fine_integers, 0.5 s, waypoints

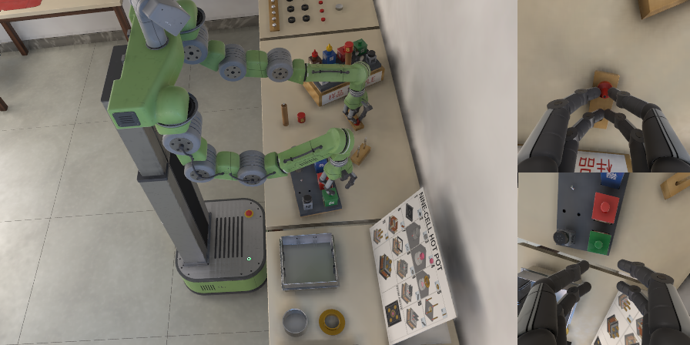R 552 -198 170, 0 0 -100, 93 37 0, 40, tips 19 -28 146, 18 28 147, -18 28 146, -18 -28 146. L 670 220 41, 0 0 -100, -87 -50 0, 9, tips 19 13 147, 18 -13 147, -18 -5 147, -18 7 147. Base. Camera 424 -1126 1612, -9 57 -82, 99 -1 -11
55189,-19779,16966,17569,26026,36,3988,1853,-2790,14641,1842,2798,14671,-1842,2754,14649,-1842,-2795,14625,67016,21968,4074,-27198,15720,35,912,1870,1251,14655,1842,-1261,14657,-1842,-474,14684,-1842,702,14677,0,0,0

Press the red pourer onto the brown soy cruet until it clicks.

55208,-19779,16950,17568,26026,39,4005,1828,-2759,14638,1842,2808,14665,-1842,2788,14655,-1842,-2814,14623,66996,21920,4848,-27194,15747,48,0,1872,101,14213,1842,282,13998,-1842,1114,13929,-1842,-808,13968,6,0,-1
